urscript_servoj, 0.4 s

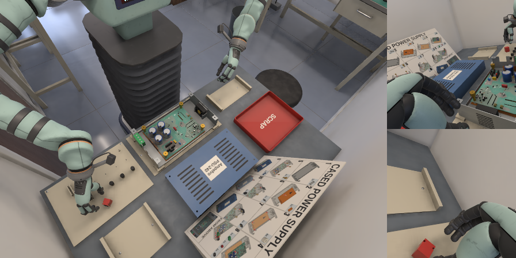R joints 37 78 -65 98 48 -64 130, 465 -469 60, 14 10 -99, 61 -79 0, 33, tips 13 17 105, 18 62 106, 3 62 105. L joints 75 74 -105 124 -12 -9 127, 381 125 152, -13 -49 -86, -83 53 -18, 20, tips 13 -23 104, 18 -56 105, 4 -55 106. Torso joints 321. Base. Camera 699 -352 731, -31 37 -88, 65 75 8
servoj([0.6435, 1.3666, -1.1288, 1.7142, 0.8425, -1.1164, 2.2617]) # right
rq_move(152) # right
set_thumb([0.013, 0.017, 0.105]) # right
set_index([0.018, 0.062, 0.106]) # right
set_middle([0.003, 0.062, 0.105]) # right
servoj([1.3046, 1.2923, -1.8291, 2.1576, -0.2052, -0.1623, 2.2228]) # left
rq_move(191) # left
set_thumb([0.013, -0.023, 0.104]) # left
set_index([0.018, -0.056, 0.105]) # left
set_middle([0.004, -0.055, 0.106]) # left
set_torso([0.321])
set_base([0.000, 0.000, 0.0000])

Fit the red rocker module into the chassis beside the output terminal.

servoj([0.6647, 1.2953, -1.1662, 1.6416, 0.8027, -1.0955, 2.2777]) # right
rq_move(151) # right
set_middle([0.003, 0.061, 0.105]) # right
servoj([1.3056, 1.2926, -1.8288, 2.1569, -0.2050, -0.1609, 2.2229]) # left
rq_move(192) # left
set_thumb([0.012, -0.022, 0.105]) # left
set_middle([0.004, -0.056, 0.106]) # left
set_base([0.000, 0.000, -0.0001])
